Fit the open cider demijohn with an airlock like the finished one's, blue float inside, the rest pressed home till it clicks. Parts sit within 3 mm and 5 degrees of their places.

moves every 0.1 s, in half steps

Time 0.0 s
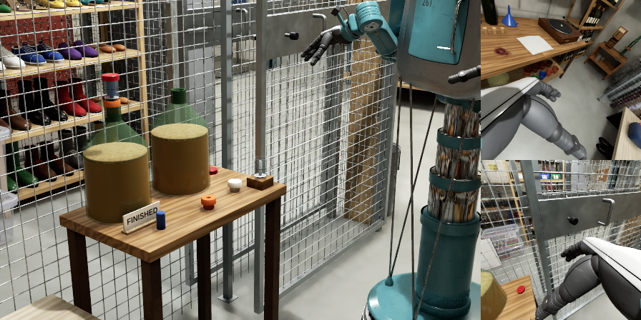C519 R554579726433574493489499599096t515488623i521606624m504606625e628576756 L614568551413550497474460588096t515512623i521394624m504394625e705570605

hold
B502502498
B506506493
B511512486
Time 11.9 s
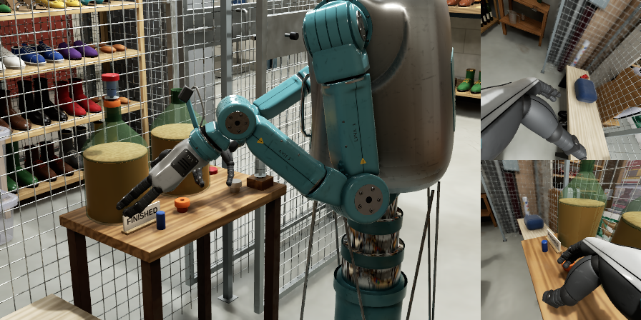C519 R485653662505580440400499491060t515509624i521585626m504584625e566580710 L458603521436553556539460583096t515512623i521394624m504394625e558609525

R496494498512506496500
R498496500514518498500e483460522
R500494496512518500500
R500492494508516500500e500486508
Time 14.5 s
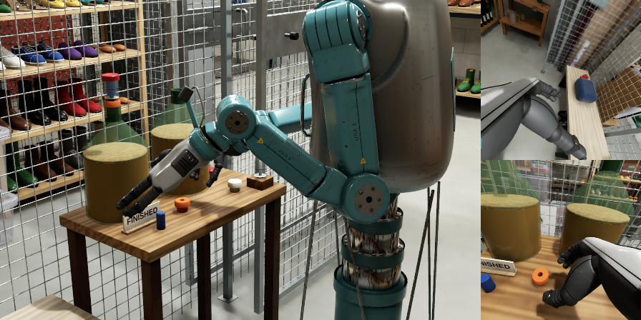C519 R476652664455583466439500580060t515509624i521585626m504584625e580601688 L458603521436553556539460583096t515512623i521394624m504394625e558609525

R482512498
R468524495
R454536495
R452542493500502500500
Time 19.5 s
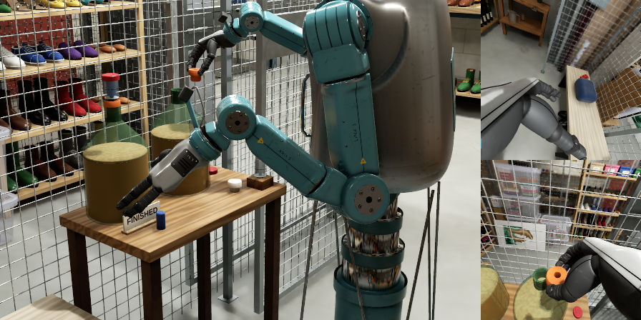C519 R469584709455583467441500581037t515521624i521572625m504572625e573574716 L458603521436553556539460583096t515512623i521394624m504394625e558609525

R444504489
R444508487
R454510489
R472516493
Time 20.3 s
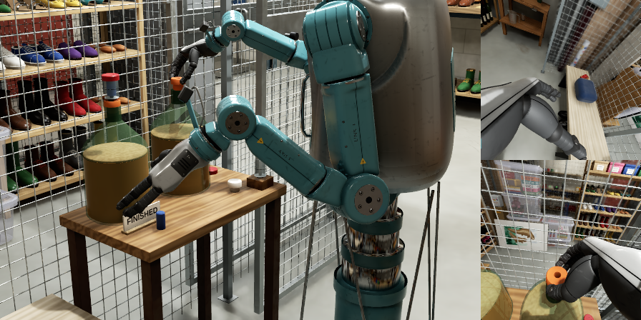C519 R457590706455583467441500581037t515521624i521572625m504572625e562577711 L458603521436553556539460583096t515512623i521394624m504394625e558609525

R500514500
R500510500
hold
hold
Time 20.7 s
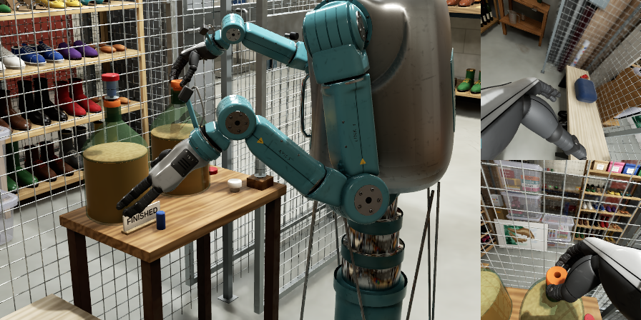C519 R457592706455583467441500581037t515521624i521572625m504572625e562578711 L458603521436553556539460583096t515512623i521394624m504394625e558609525

hold
R500508500t502528492i499481495m501490498
R500516500t504542483i499471490m501484495
R500520500t505546479i499469488m501483494
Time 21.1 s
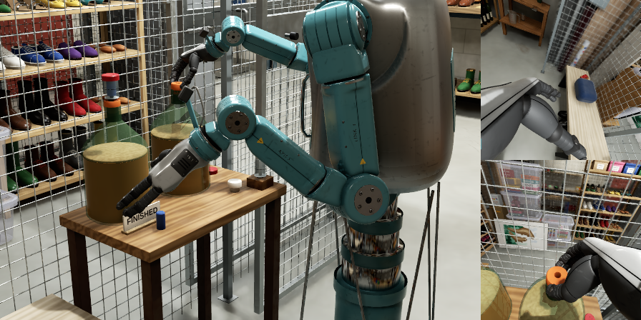C519 R457594706455583467441500581035t515521624i521571625m504572625e563578710 L458603521436553556539460583096t515512623i521394624m504394625e558609525

R500518498t505547479i499468488m501482494
R502522498
R502530500
R502536500
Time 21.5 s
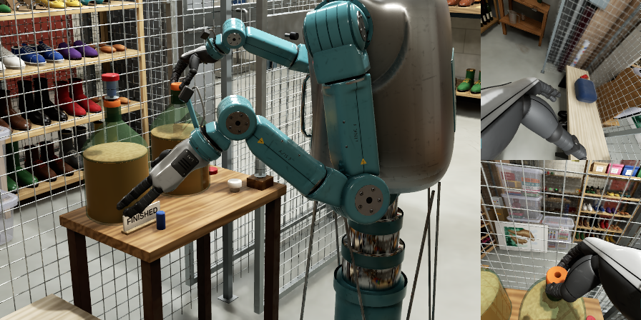C519 R457594706453582468441498580035t517521624i516571625m504571624e564579710 L458603521436553556539459583096t515512623i521394624m504394625e558609525

R502540498
R502542498t503546479
hold
hold
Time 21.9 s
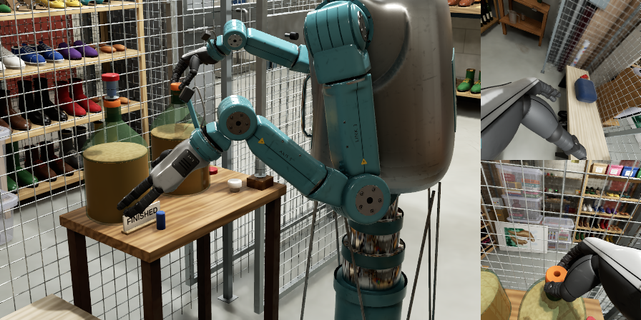C519 R457595706452582468441497580034t520522624i517571625m504570624e564580710 L458603521436553556539459583096t515512623i521394624m504394625e558609525

hold
hold
R500542496
R498544496
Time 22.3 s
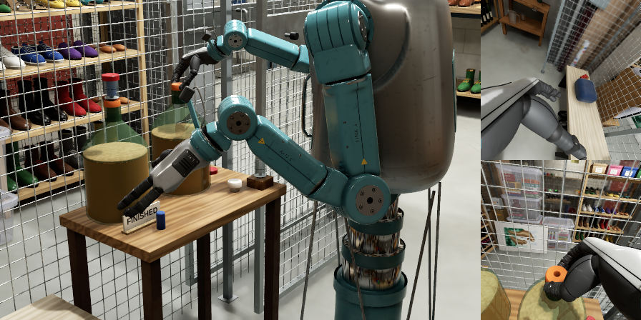C519 R457595706452582468441497580034t521521624i517571625m504570624e565580710 L458603521436553556539459583096t515512623i521394624m504394625e558609525

hold
hold
hold
hold
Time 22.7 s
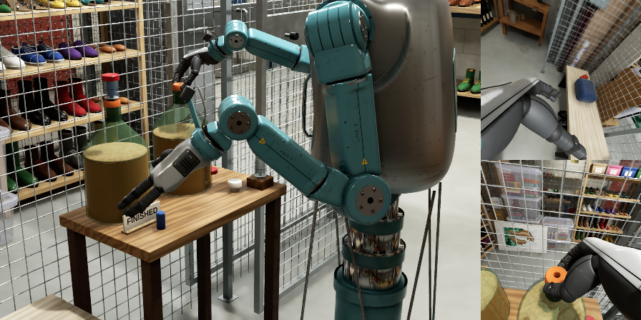C519 R458595707452582468441497580034t520519624i516569624m504568623e565580710 L458602521436553556539460583096t515512623i521394624m504394625e558609525

hold
R492530494t500546481i504473490m500488497
R490516492t499541486i504478493m500491498 L494502502
R488504492t499535490i503482495m500493499
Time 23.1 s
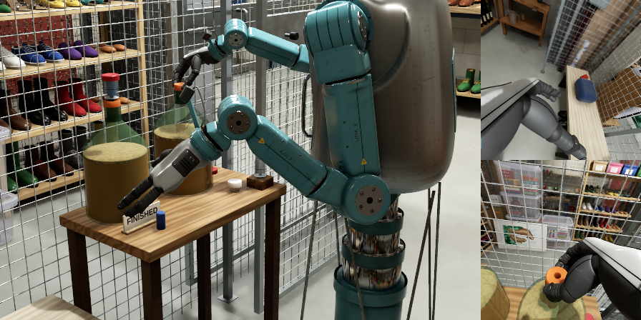C519 R459595707454583468441499581034t519518624i521567624m504568623e565579710 L458602521436553556539460583096t515512623i521394624m504394625e558609525

R488492492t498531491i500484495m500494499
R490492494t499529492i500486496
Rt500527493i500488497m501494499
Rt502525494m501494499
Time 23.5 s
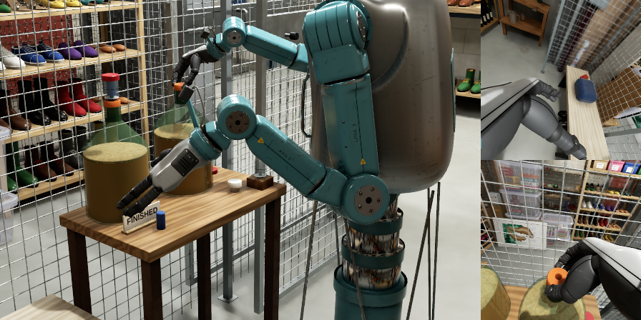C519 R458594706455583468441500581035t516518624i521568625m503569624e563579710 L458602521436553556539460583096t515512623i521394624m504394625e558609525

Rt502524495i499489497
Rt502518497i499492498m501495499
R492498496t501506499i500497499m500498499
R492500496t501500500i501501500m500501500
R494502496t501499500i501502500
Rt501499500i500503500m500502500
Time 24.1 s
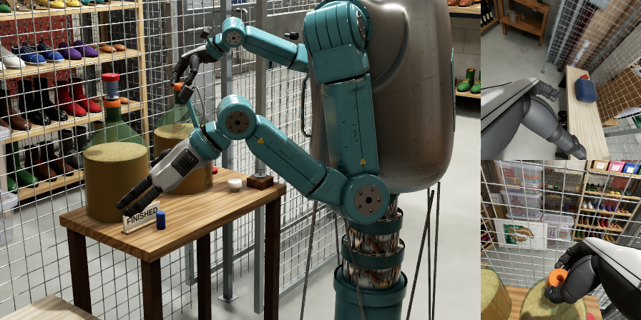C519 R457594706455583467441500581038t516516624i521568625m503571624e563579710 L458602521436553556539460583096t515512623i521394624m504394625e558609525

Rt500498500i500503500m500502500
Rt500496499i500507500m500506500
Rt500492500i500512501m500512501
R500496500t499494500i500512501
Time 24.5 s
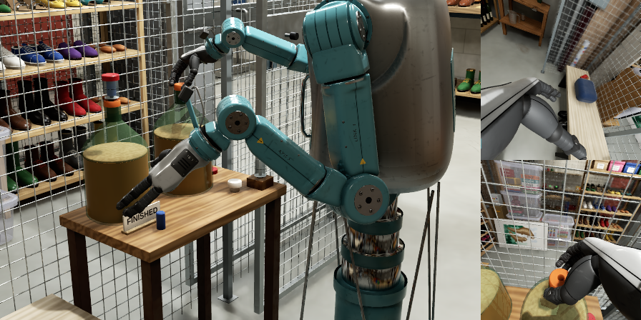C519 R457595706455583467441500581049t516513624i521576625m503577625e563579710 L458603521436553556539460583096t515512623i521394624m504394625e558609525

R504482504m501507500
R514470506t499501500i500502500m501501500
R542478507500504500500t500502500
R572498504498508502500
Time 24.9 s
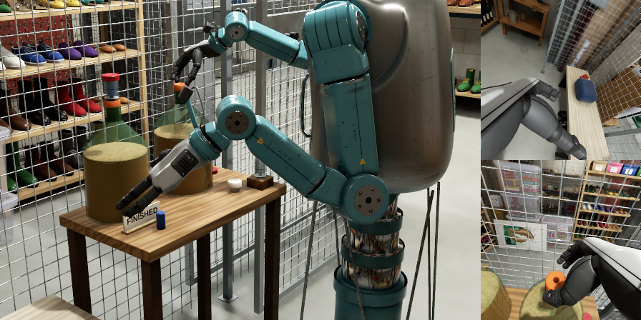C519 R461590707454583468442500581058t515510624i521583626m504583625e566578712 L458603521436553556539459583096t515512623i521394624m504394625e558609525

R592522500498510502500e600492520
R600538499498510502500
R602546497498510502500
R600548495498510502500
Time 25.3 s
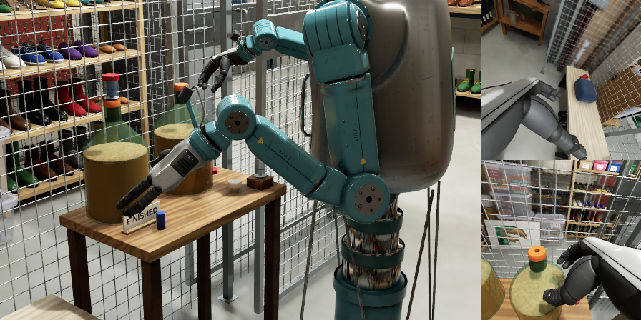C519 R482597707450581470448500585057t515511624i521583626m504582625e589575715 L458602521436553556539460583096t515512623i521394624m504394625e558609525

R600548497500510502500
R598552496498510502500
R596558498498512500500
R594564500498512500500
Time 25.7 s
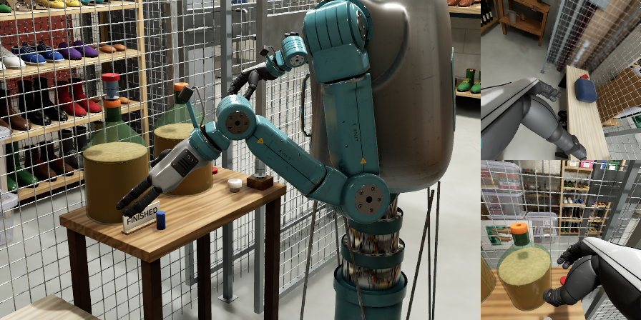C519 R502607706446580474455499589057t515511624i521583626m504582625e611572711 L458603521436553556539459583096t515512623i521394624m504394625e558609525

R592570502498512502500
R590574506498512502500
R586578506500512500500e574512422
R580580508500512500500
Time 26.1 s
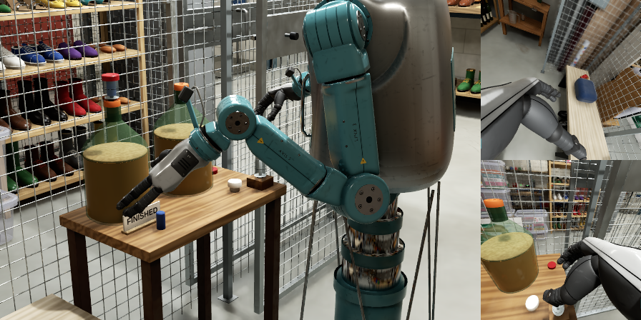C519 R521622708443579478463499593057t515511624i521583626m504582625e630575695 L458603521436553556539459583096t515512623i521394624m504394625e558609525

R572578508498510502500
R562574510498510502500
R548560507498508502500
R532542505
